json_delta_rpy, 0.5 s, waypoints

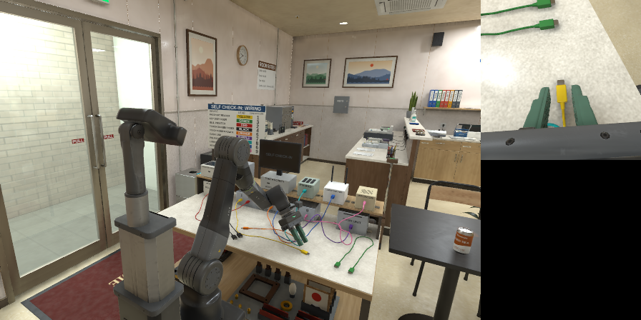R 457 -232 51, -15 -63 -76, -97 24 0, 27. Base. Camera -555 -516 656, 83 50 -24, 51 -86 2

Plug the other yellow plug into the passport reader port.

{"arm": {"position": {"x": -1.0, "y": -9.9, "z": -36.0}}, "base": {"forward": -0.1, "left": 0.2, "turn_left": 0.0}}
